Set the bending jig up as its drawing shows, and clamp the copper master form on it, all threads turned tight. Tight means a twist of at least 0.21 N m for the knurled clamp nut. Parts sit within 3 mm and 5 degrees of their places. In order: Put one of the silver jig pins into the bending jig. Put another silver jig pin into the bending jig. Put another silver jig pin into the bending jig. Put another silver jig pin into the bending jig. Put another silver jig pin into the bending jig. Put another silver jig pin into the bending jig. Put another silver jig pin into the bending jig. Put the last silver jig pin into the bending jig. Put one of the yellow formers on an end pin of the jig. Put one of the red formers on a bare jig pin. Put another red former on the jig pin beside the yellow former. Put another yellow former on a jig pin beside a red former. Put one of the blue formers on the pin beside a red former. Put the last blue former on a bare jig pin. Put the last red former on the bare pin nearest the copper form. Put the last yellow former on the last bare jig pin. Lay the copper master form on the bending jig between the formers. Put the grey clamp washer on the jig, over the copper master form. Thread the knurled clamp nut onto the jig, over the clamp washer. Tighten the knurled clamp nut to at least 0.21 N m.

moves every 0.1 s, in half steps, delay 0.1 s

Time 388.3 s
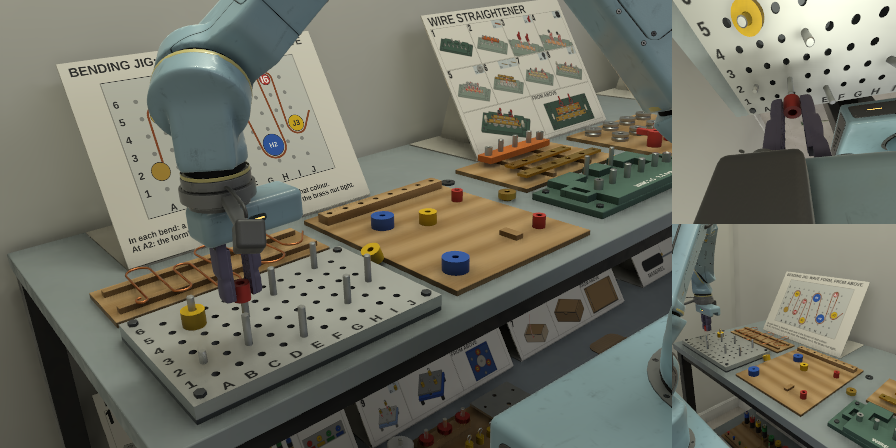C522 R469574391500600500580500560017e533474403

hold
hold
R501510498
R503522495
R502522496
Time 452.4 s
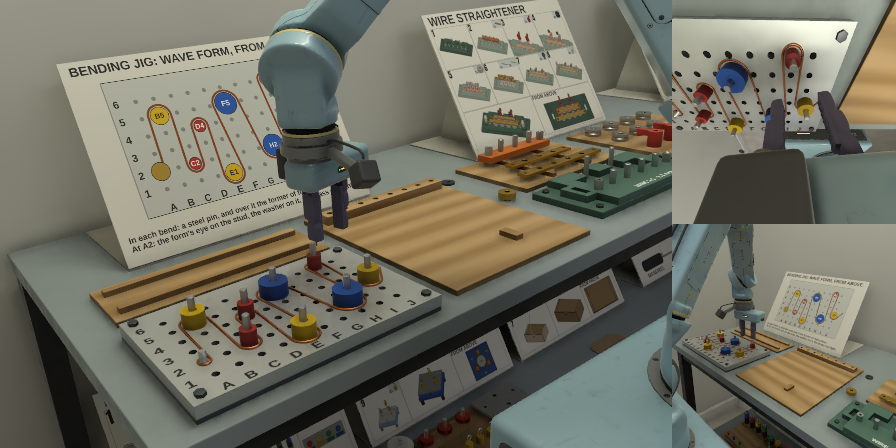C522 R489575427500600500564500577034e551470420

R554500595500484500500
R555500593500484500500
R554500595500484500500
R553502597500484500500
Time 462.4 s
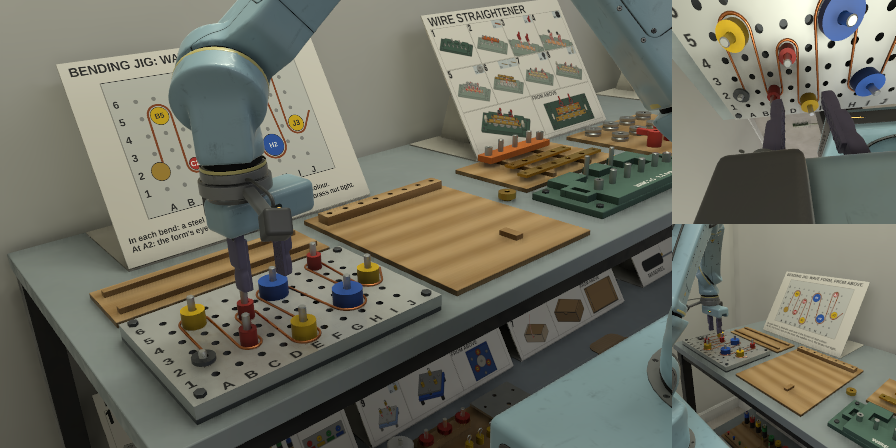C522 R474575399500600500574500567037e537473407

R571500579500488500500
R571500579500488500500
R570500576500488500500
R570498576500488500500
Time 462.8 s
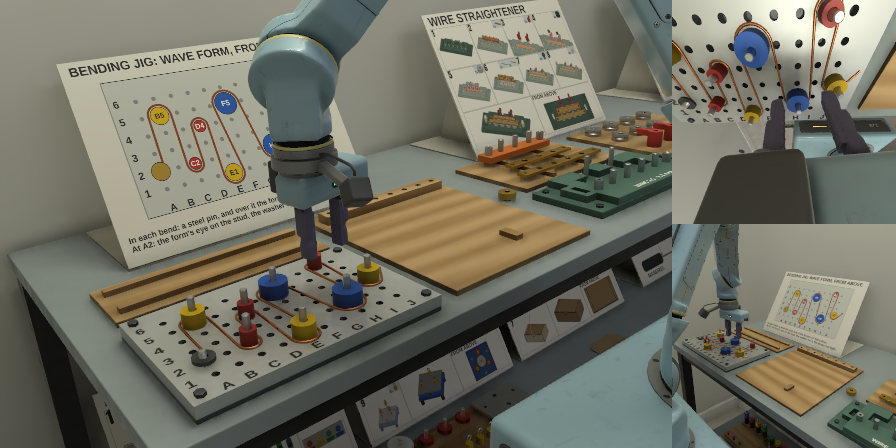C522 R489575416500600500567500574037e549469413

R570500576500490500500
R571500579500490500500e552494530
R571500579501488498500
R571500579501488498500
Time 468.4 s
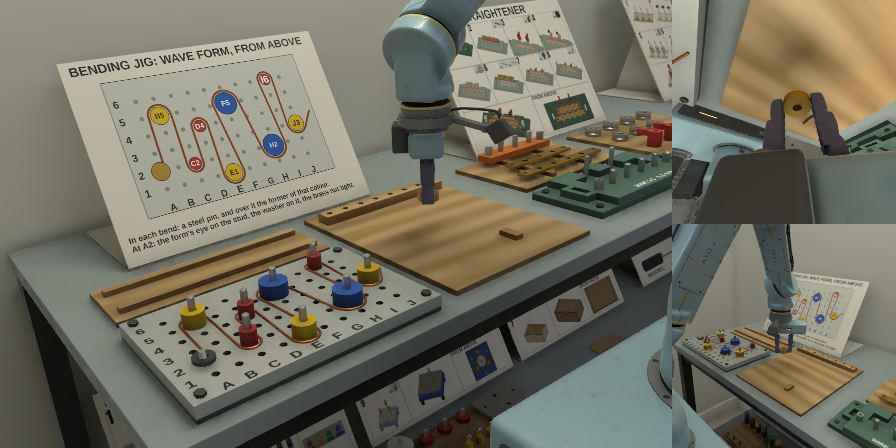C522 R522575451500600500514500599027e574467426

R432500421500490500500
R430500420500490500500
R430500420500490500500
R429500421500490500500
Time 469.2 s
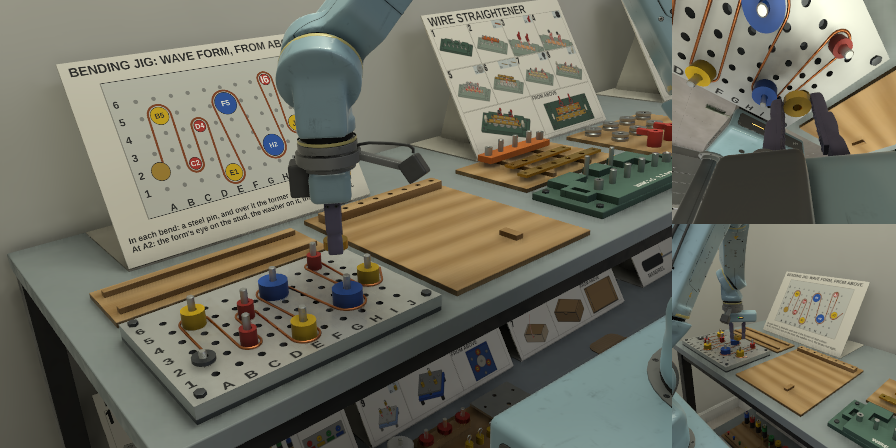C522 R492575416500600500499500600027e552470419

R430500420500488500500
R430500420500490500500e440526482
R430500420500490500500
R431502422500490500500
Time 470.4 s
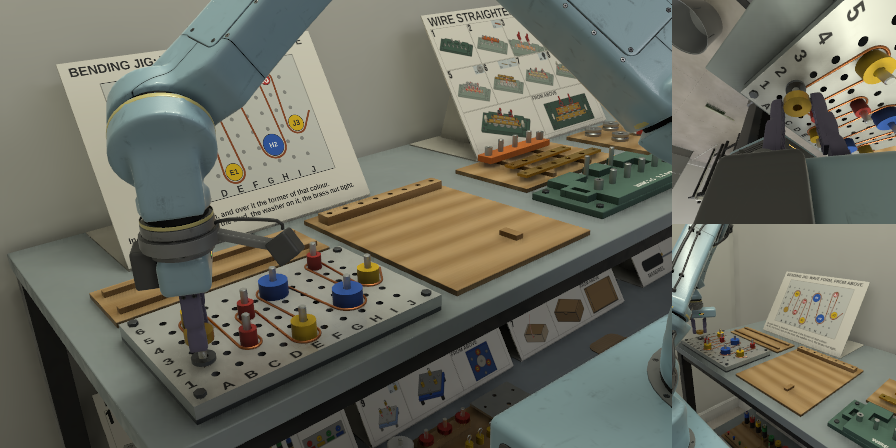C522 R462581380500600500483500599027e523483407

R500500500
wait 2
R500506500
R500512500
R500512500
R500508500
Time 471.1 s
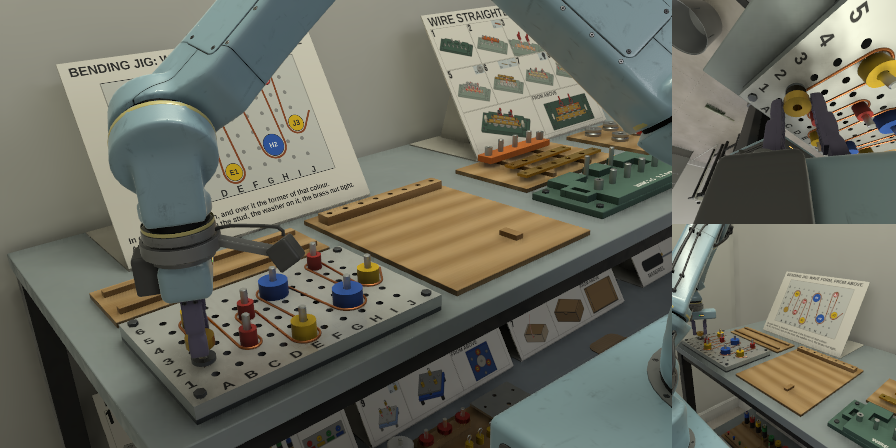C522 R461583380500600500484500599027e522484408

R500506500
R500506500
hold
hold
R496506500500530500500
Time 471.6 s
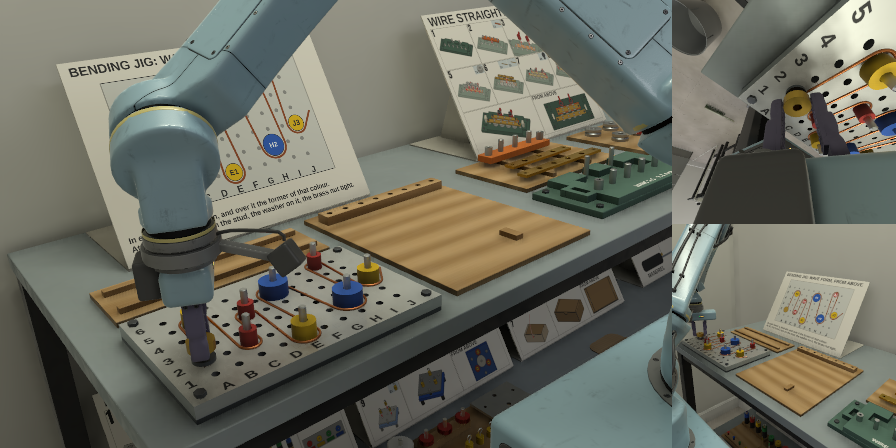C522 R462583380500600500484500599027e522485407

R491506500500564500500
R488506503500588500500e493500479
R487504505500602500500e493498477
R488504506500608500500e495496473
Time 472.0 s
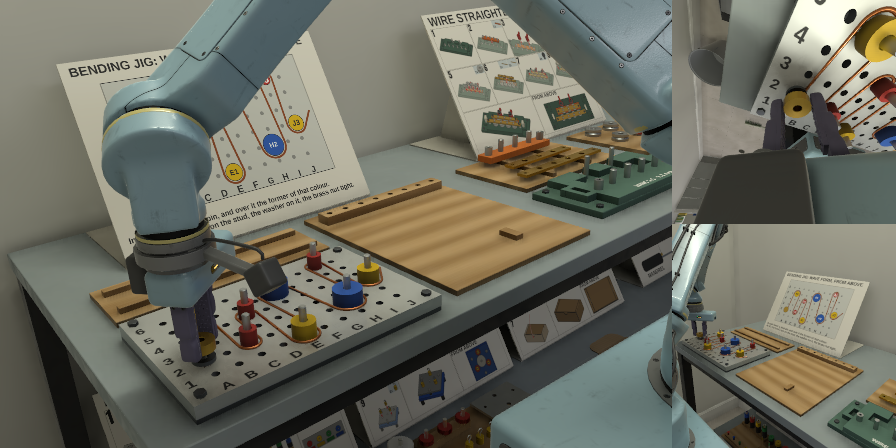C522 R460584381500600500533500594026e521484404

R489504508502608501500e494496471
R490504511502608501500
R492504512500608500500
R494502513500610500500
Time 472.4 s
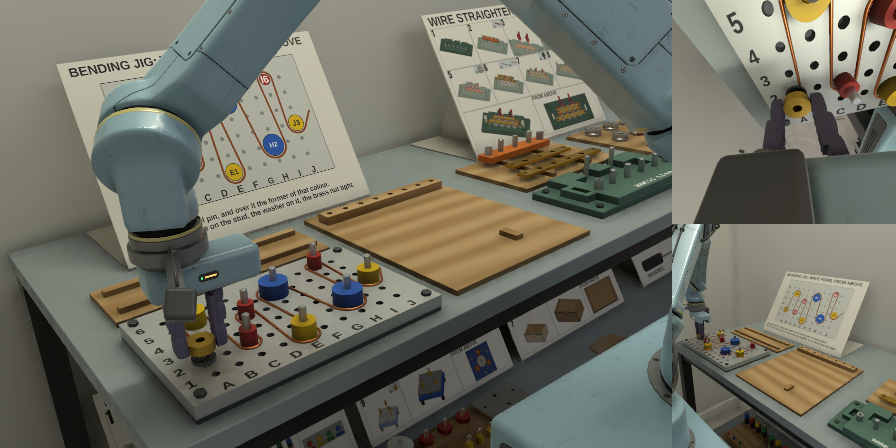C522 R458584382500600500591500542026e521483398

R496502513502610501500
R498502513502608501500
R500502513502608501500
R503502512502608501500e501496474
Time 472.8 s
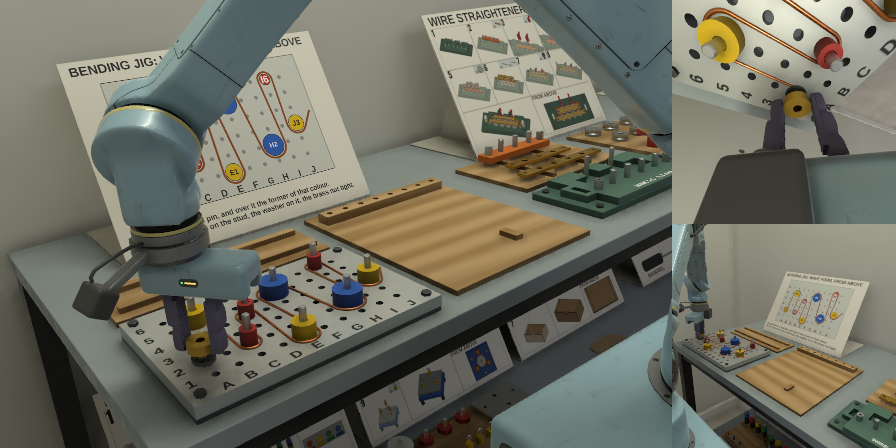C522 R458584385500600500593500464026e521481391

R506502512502610501500
R506502510502610501500
R507500508502610501500
R508500506502610501500
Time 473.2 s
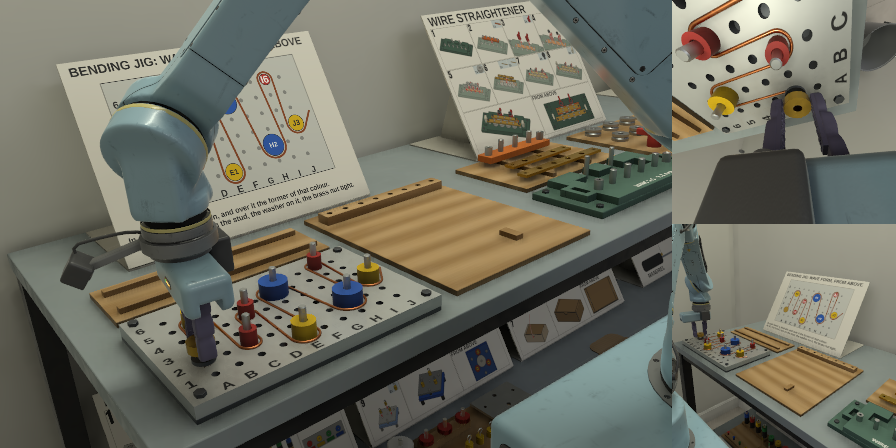C522 R460584387501600500538499408026e521480385

R509500504502606501500
R507500503504586502500
R504500502504566502500e497504441
R504500502502558501500e494512415
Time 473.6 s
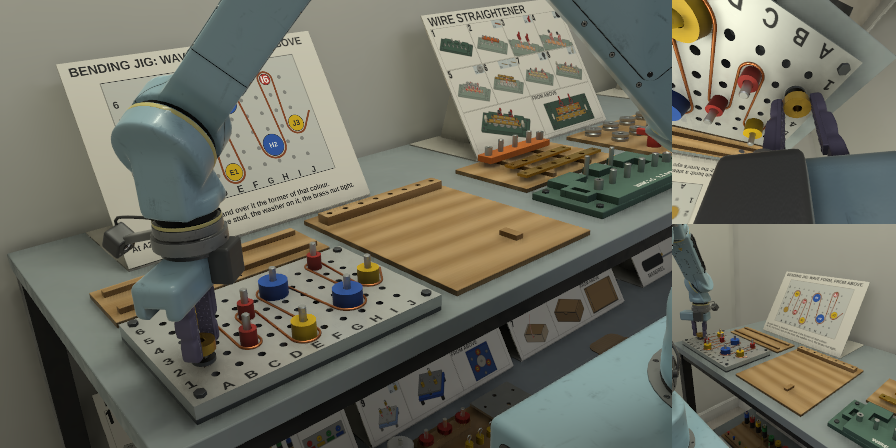C522 R462584387500600499471500404026e522479377

R504500502502554501500e491522404
R504500502502554501500e490532400
R502500501504558502500e487544394
R502498501504558502500e484556390
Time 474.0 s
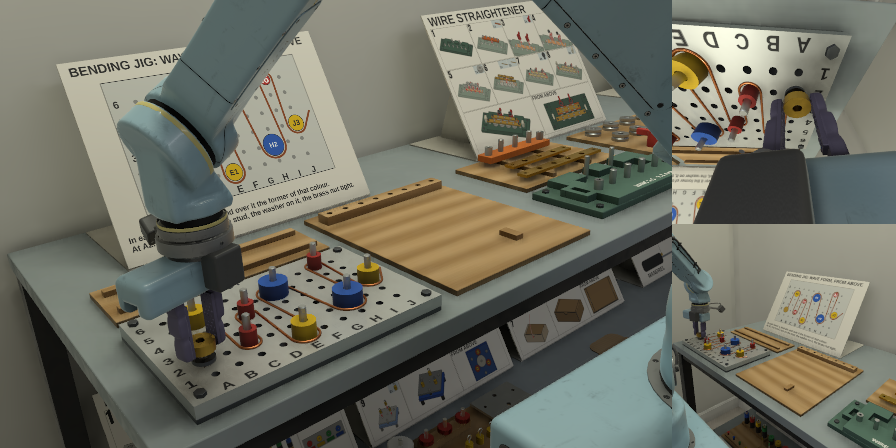C522 R463584386500600499435499424026e521483358

R502498501502558501500e482574389
R500498500502558501500e480592390
R500496500504556502500e477610396
R498496499504546502500e482606414
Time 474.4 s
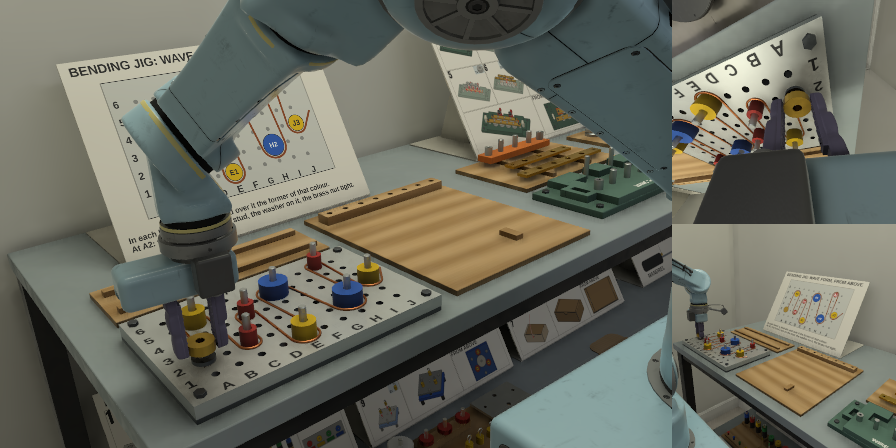C522 R464585385501600498412500452026e517498336

R497496501504526502500
hold
R496496505
hold
R496496505502500501510
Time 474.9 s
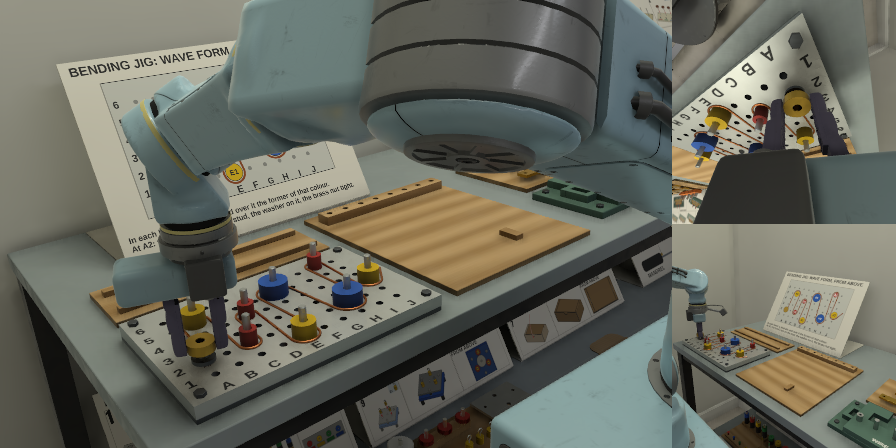C522 R465585384501600499404500472026e515511325

R496496505502500501509
hold
hold
R498498499e498508495
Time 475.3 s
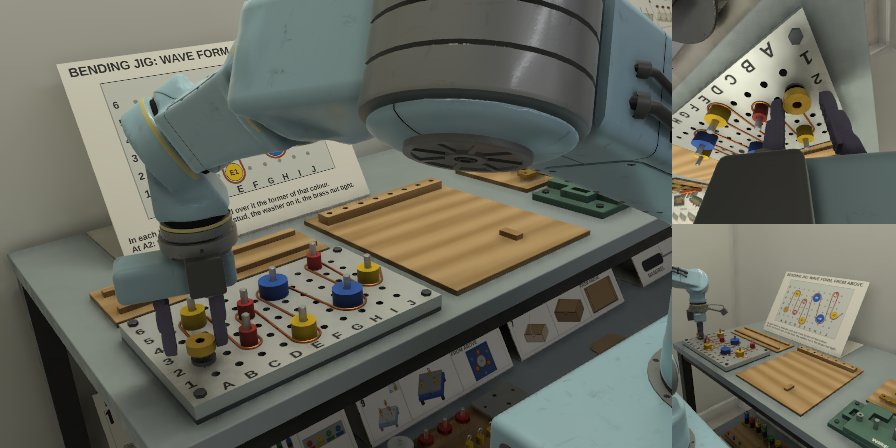C522 R464584385501600500404501472035e515511325

R502500501e498514490
R502500501499490502500e500506496
R500502504500462500500
R497500510500432500500
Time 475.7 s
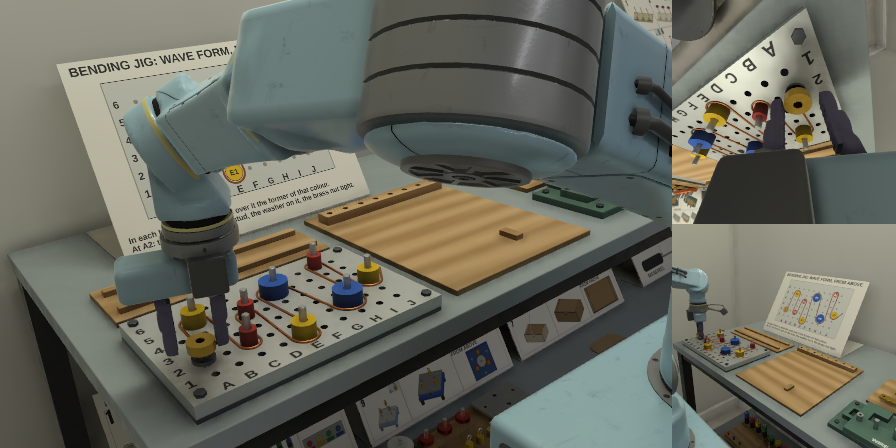C522 R465584385500600500406500466035e514513324

R492500512500410500500
R490500511500398500500
R488500507500394500500
R486500506500394500500
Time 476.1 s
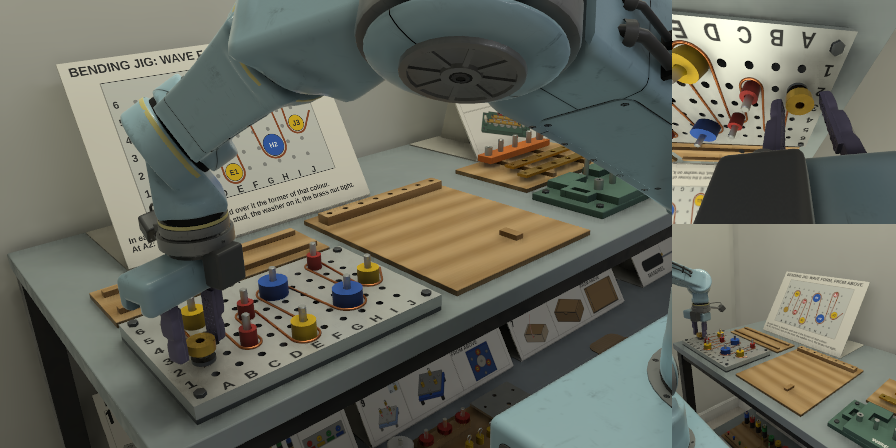C522 R463584387500600500449500414035e515504331

R485500504501394498500
R484500501501394498500
R486500498498394499500
R487500494498396499500
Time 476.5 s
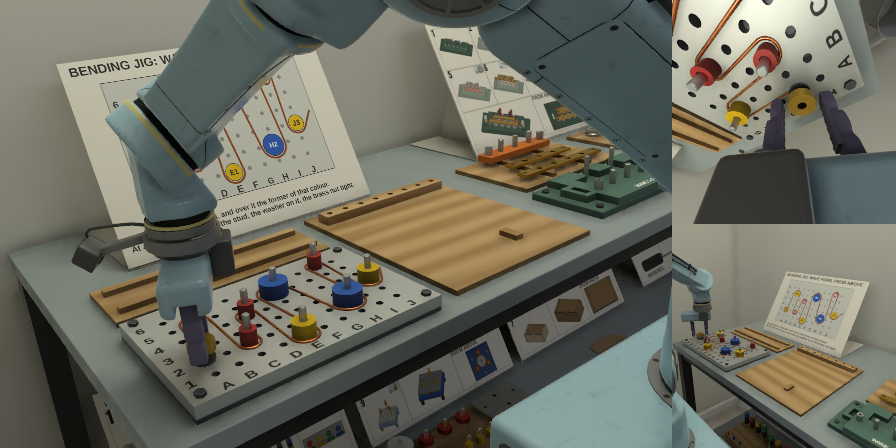C522 R460584388500600501518501402035e516495342

R489500490500396500500
R490500489500396500500e503480535
R491500487498396499500
R494500486499394497500
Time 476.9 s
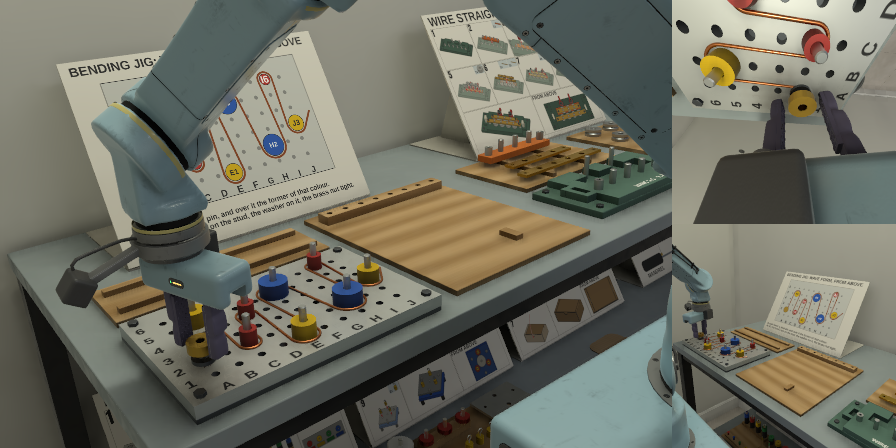C522 R457584386500600500588500452035e517489351

R498500486500396500500
R502500486500396500500
R505500485500394500500
R507500486500394500500
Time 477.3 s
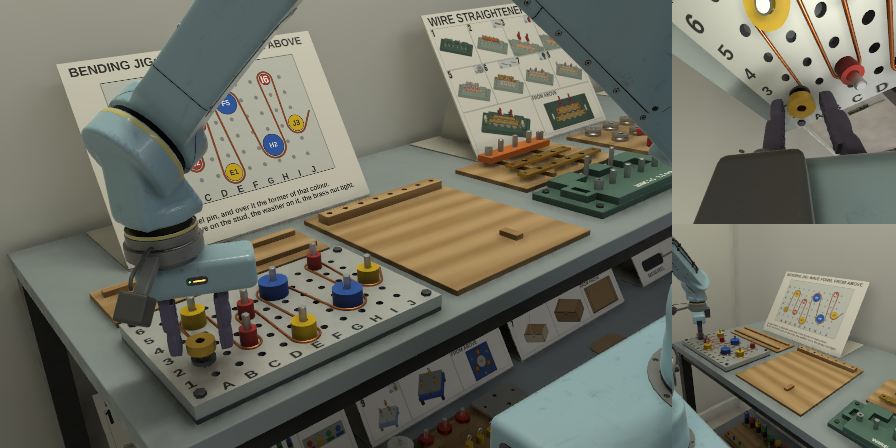C522 R457584383500600500596500529035e518485359

R509500486499394497500
R511500490499396497500e508488528
R512502493500396500500
R516500494500396500500
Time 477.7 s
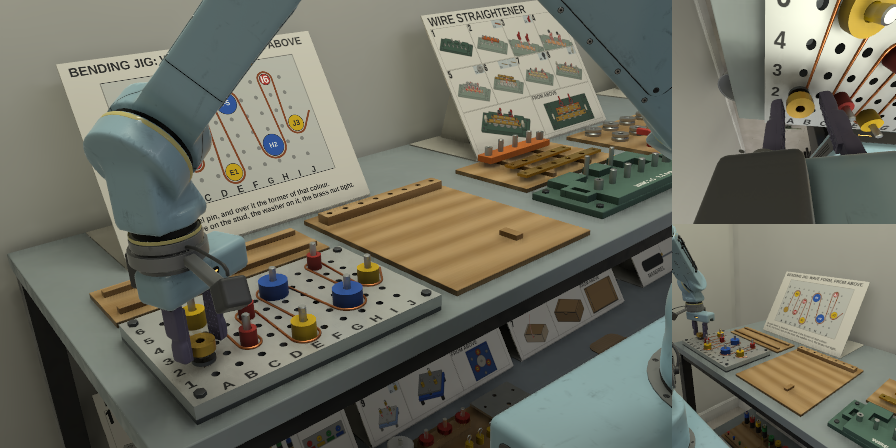C522 R459584380500600500546500589035e520481367

R516500499498394499500
R515500501498394499500
R513500504500396500500
R514500507500394500500
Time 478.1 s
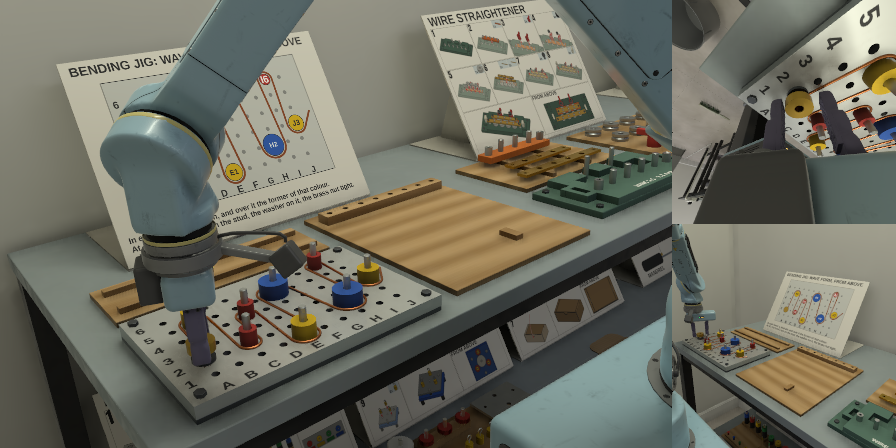C522 R462584380500600500468500595035e522479375

R513502511498396499500
R510500511498396499500e506496538
R507500512498394499500e507498537
R505500513500394500500
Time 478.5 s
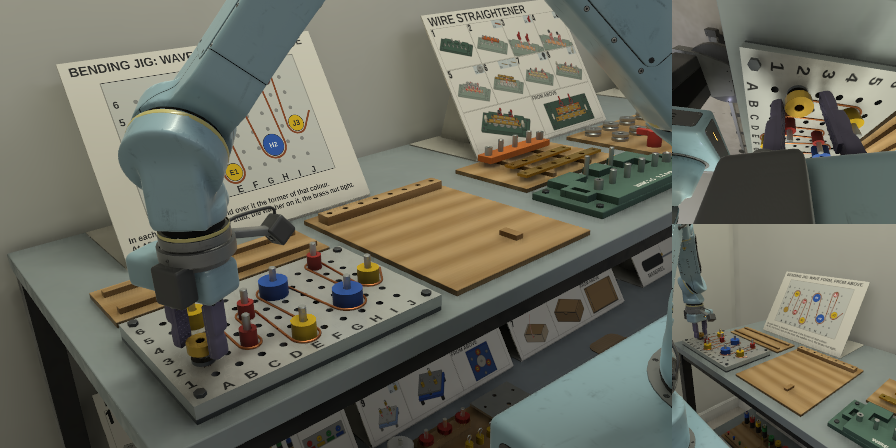C522 R465584382500600500410500544035e524478384

R501500516498396499500
R499500515498396499500
R496502513498394499500
R494500513498394499500
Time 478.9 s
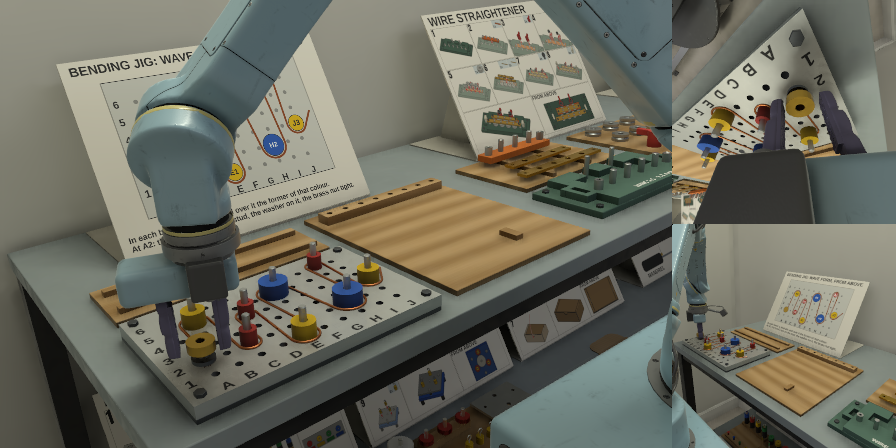C522 R465584385500600500406500467035e525478393

R489500513497396501500
R489500510497400501500
R490502506500412500500e494512526
R492500503500434500500e495508515
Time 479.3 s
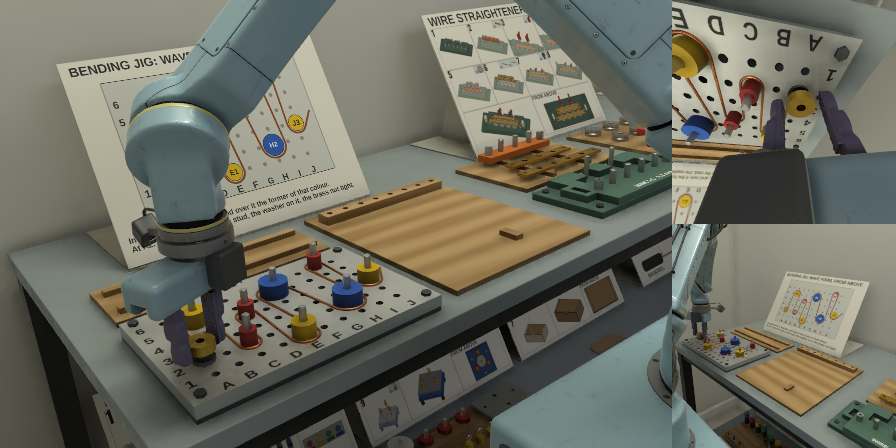C522 R463584388500600500455500411035e524481403

R495500497500466500500
R497502496500490500465
hold
hold
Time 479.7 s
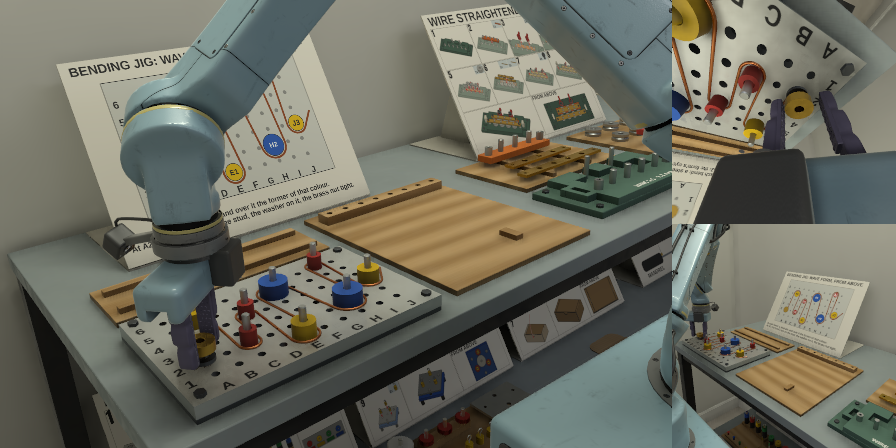C522 R462584387500600500477500403033e523482405

R500500500
hold
hold
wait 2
R504500500500532500500
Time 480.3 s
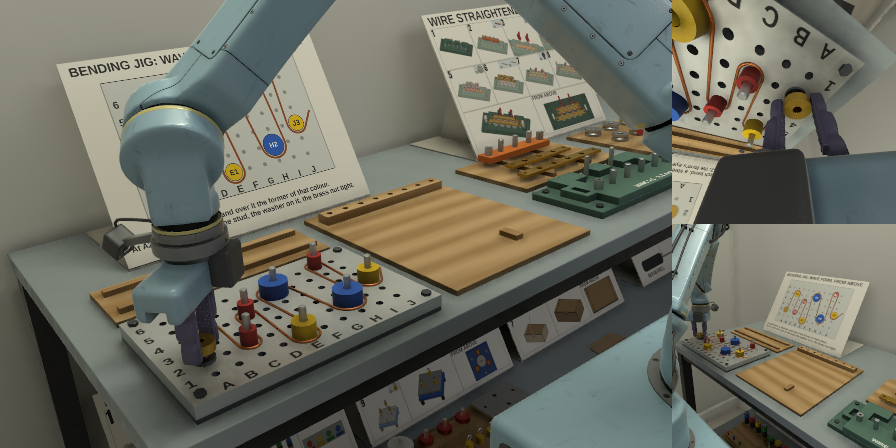C522 R462584387500600500476500403026e523482405

R507500499500564500500
R509500495500588500500
R510500494500600500500
R508500493502606501500
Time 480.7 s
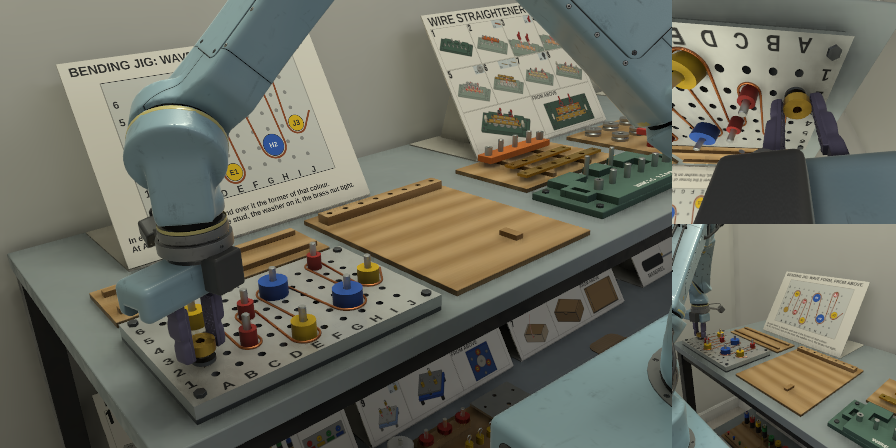C522 R463584386500600500432500426026e524481401

R507500490502606501500
R505500489502606501500
R503500490501606498500e499492451
R499498488501606498500e497496450
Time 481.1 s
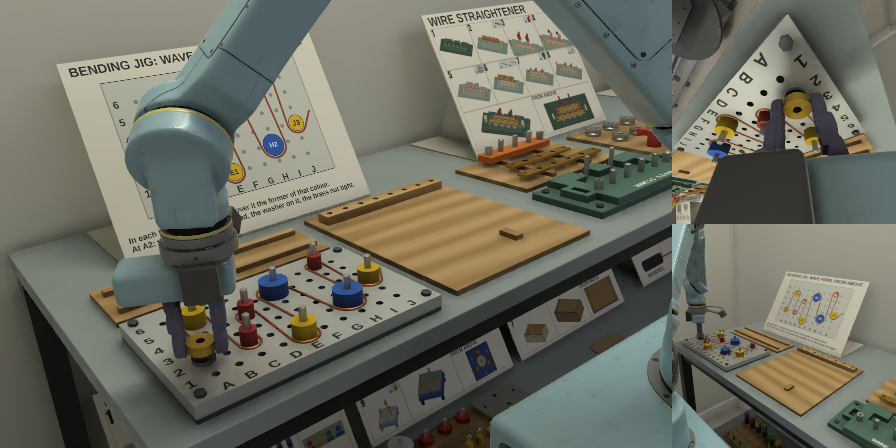C522 R464585384500600500401500487026e524478393

R496498489502606501500
R495498491502606501500
R493498492503606499500
R490498493503606499500
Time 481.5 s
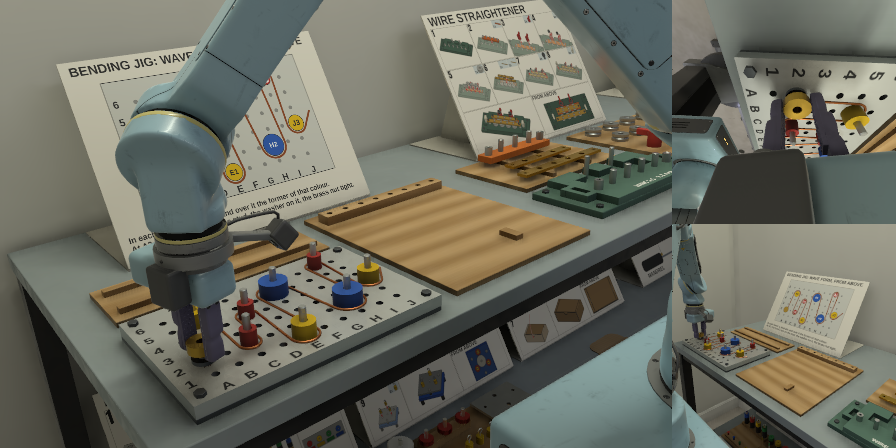C522 R464585381500600500422500562026e523478383

R489498495502606501500
R487498498502606501500
R487498500502606501500
R488498503502604501500
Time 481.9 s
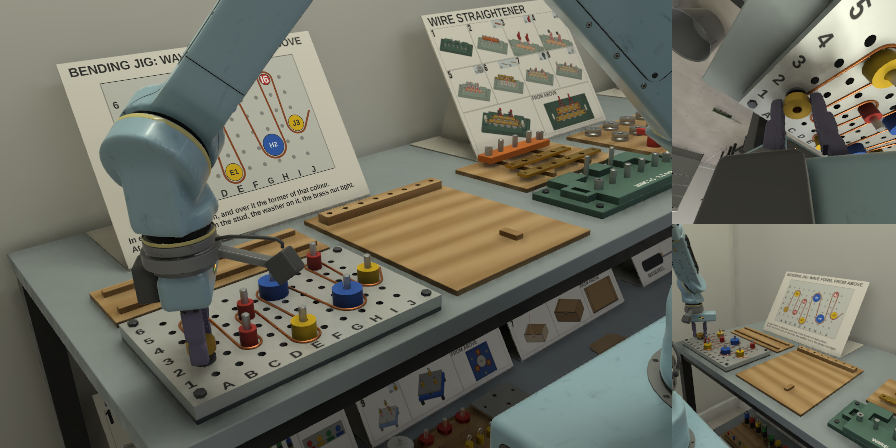C522 R461585380500600500499500600026e522479375

R487498505502606501500e491512454
R488498507502606501500
R489498510503606499500
R492496512503606499500
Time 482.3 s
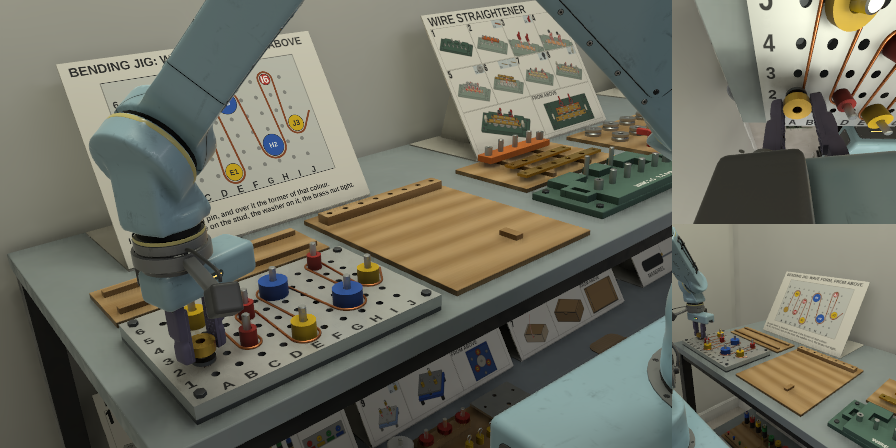C522 R459585381500600499571501570026e520482366

R494496513502606501500
R496496513502606501500
R498496514502604501500
R500496513502604501500e494522457
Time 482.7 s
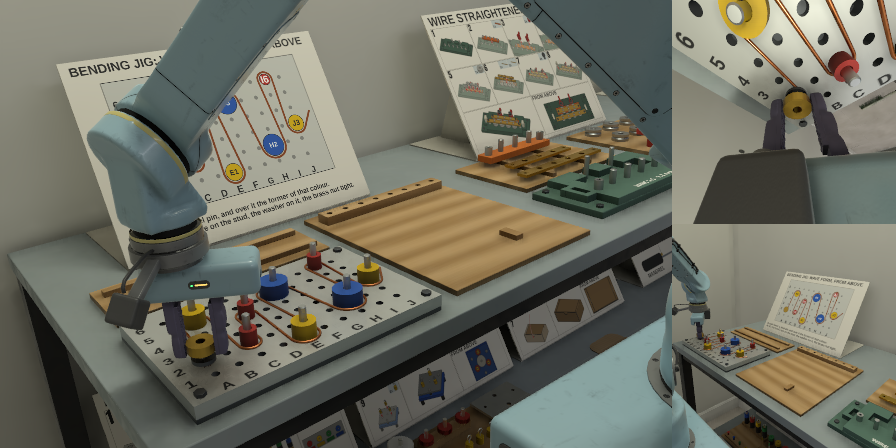C522 R458585383500600500600500508026e518485358

R502496514502606501500e493524454
R505496513502606501500e494524457
R506496512500606500500e493524459
R506496510500606500500
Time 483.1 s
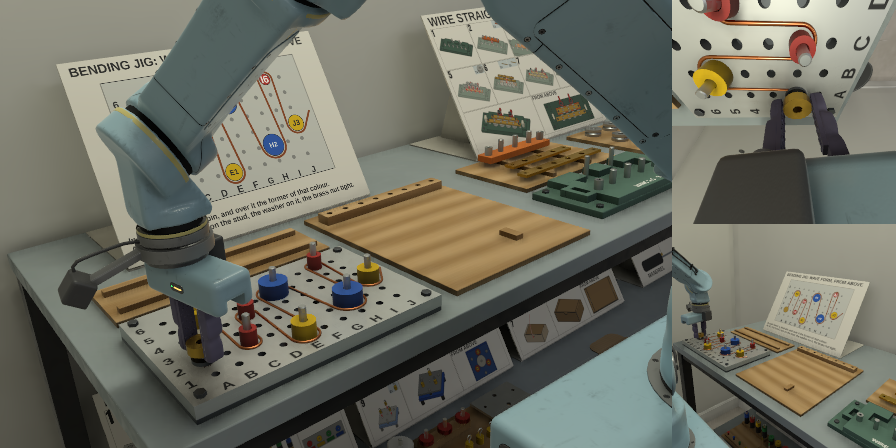C522 R459585386500600500569500427026e517490349

R509494509502606501500
R509494504502606501500
R510494503502606501500
R509494500501608503500
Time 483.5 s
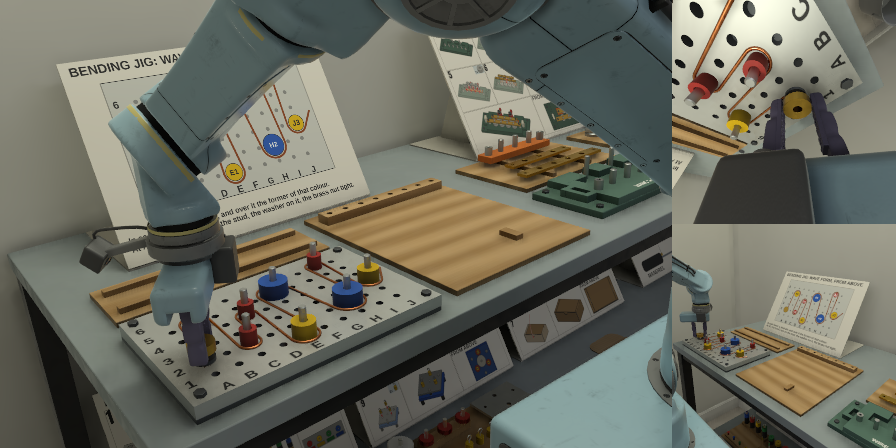C522 R461585387501600500496500400026e516496340

R510494498501606503500
R509494495501606503500
R507494495499604502500
R505494494499592502500e493562454
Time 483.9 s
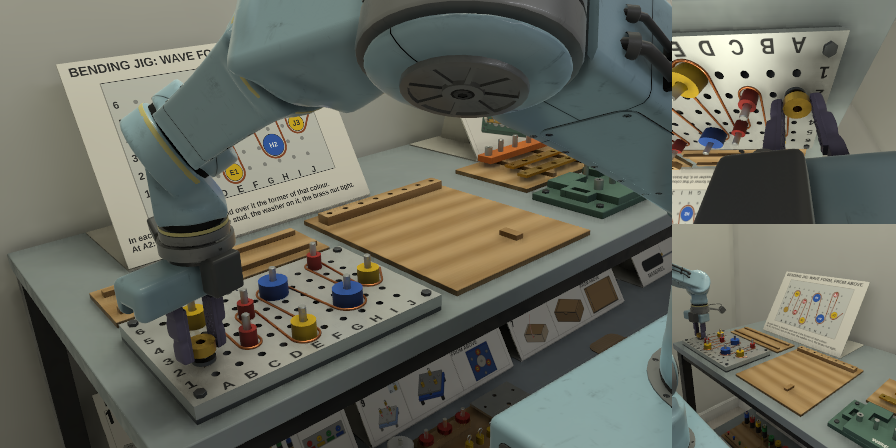C522 R464585386500600500426500433026e515505330

R503494495502576501500e490580451
R500494496502546501500
R498494499
hold
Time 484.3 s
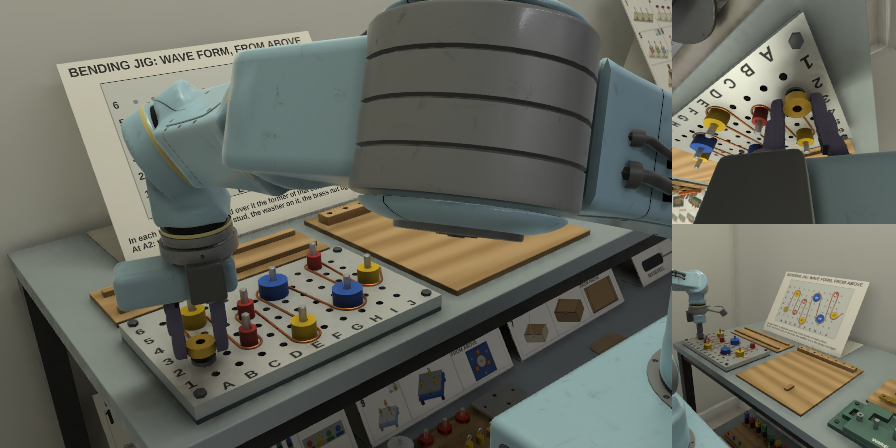C522 R465585385501600500404501472026e513518321

hold
R497494501499500502510
R497494501499500502509
hold
hold
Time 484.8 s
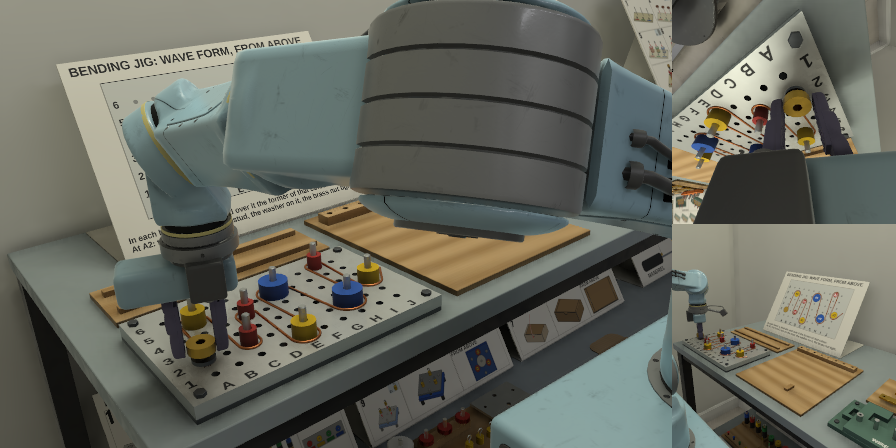C522 R465585385500600500404500473033e513518321

R500500500500498500500e497510496
R502500501e497516492
R503502504500482500500e497512496
R501502507500454500500
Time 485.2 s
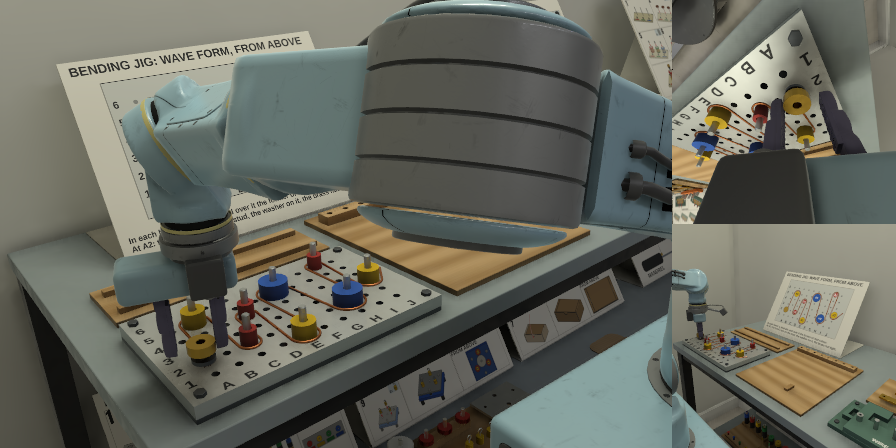C522 R465585385500600500404500472035e513520320

R497502510500426500500e499470521
R492500512500406500500
R490502511501398498500
R487500509501394498500
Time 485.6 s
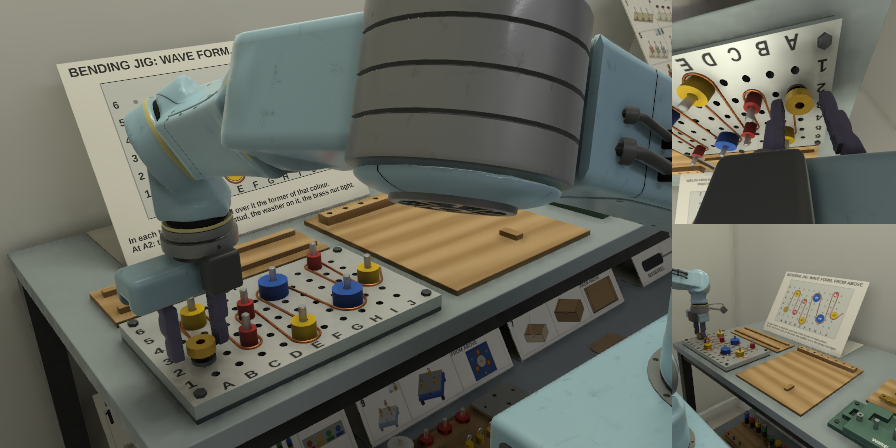C522 R464585387500600500429500429035e513515324

R486500506498394499500e505442549
R486500502498396499500e506444552
R485500499500394500500
R487500496500394500500
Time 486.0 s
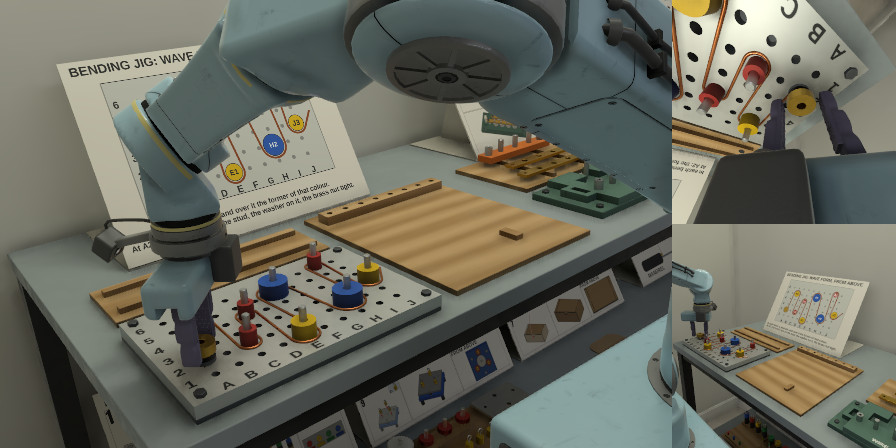C522 R461585388500600500491500400035e514503334

R487500494500394500500
R488498492500396500500
R490500489501396498500
R492500485501394498500
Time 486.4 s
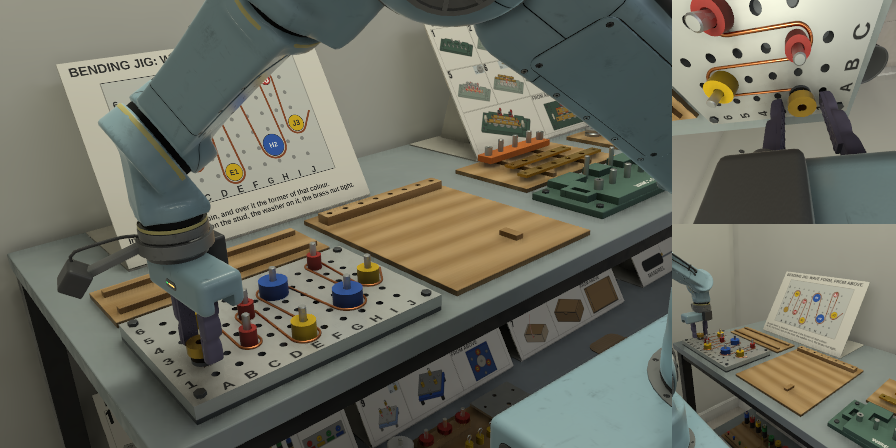C522 R458585387500600500572500431035e515494344

R494500484498396499500e508476535
R498500486498396499500e509478533
R502500486500396500500
R505500485500394500500
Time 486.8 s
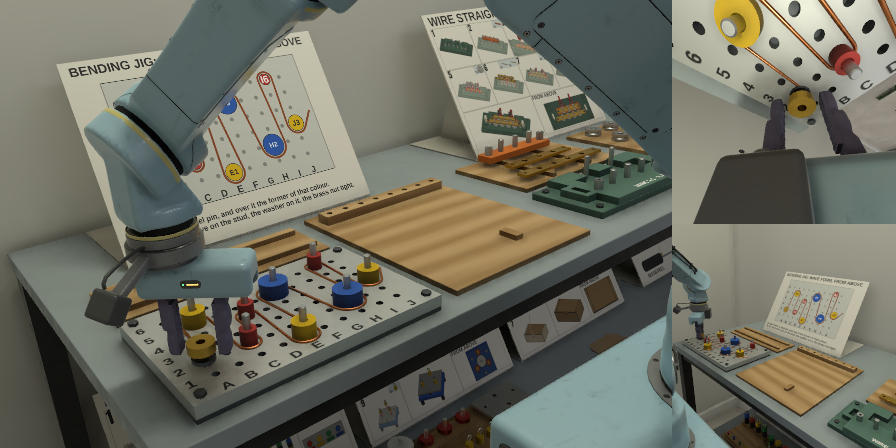C522 R457585384500600500600500503035e517489352

R509500486501394498500
R510500489501396498500
R511500490498396499500
R514500494498394499500e509482536
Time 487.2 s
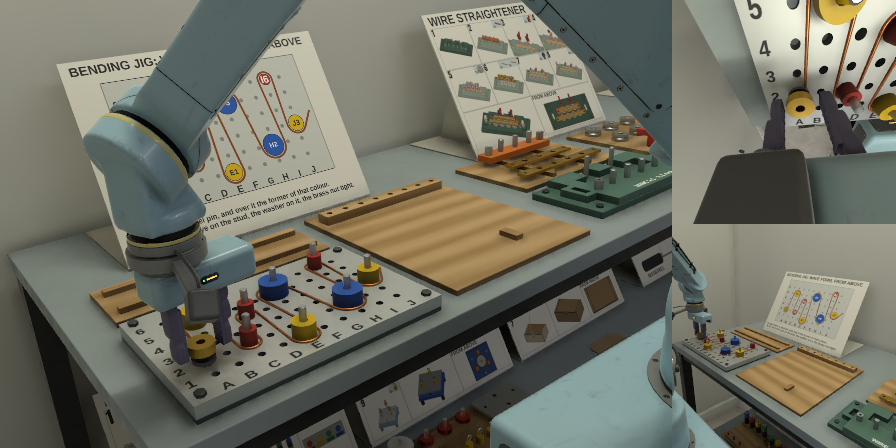C522 R458585381500600500567500574035e519484360

R515500496500394500500
R515500496500396500500
R514500502500396500500
R515500505498396499500
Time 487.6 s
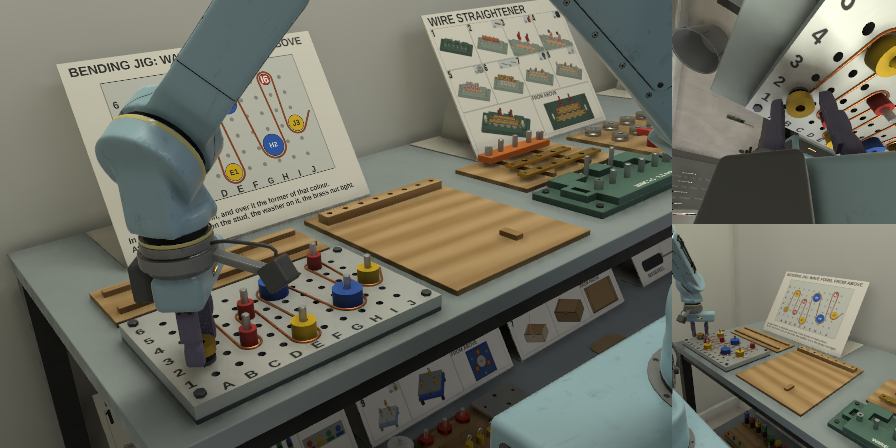C522 R461585379500600500494500600035e522480369

R514500507498394499500
R513500511500394500500e509494537
R510500511500394500500e507496537
R507500512498396499500e504498542
